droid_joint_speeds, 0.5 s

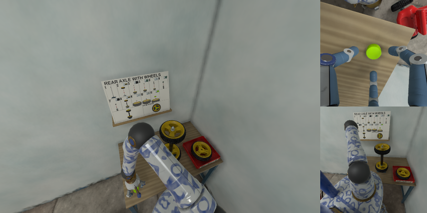R joints -43 61 14 112 -58 15 11, 277 321 669, 0 -1 -100, -11 99 -1, 69, tips 0 -42 146, 36 21 147, -37 21 147. Torso joints 537. Base. Camera 25 152 1573, 78 0 -63, 0 -100 0

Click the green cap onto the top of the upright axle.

[-0.11, 0.07, -0.11, -0.03, -0.04, -0.09, 0.09, 0.60, 0.000, 0.016, 0.000, -0.014, -0.008, 0.000, 0.016, -0.008, 0.000, 0.000, 0.000, 0.000, 0.000]
